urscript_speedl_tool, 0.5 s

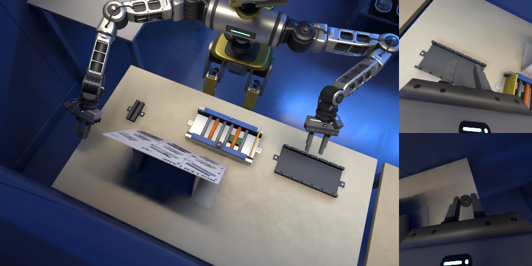R -462 1028 438, -34 69 -64, -89 -1 46, 27. L 437 978 355, -13 71 -70, -98 0 19, 39. Base. Camera 1979, 1 92 40, 100 -1 0

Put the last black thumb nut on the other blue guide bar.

speedl(in_tool([-0.137, -0.047, -0.169, 0.36, 0.00, -0.35]), a=5) # right
rq_move(255) # right
speedl(in_tool([0.000, 0.000, 0.000, 0.00, 0.00, 0.00]), a=5) # left
rq_move(164) # left
set_base([0.000, 0.000, 0.000])
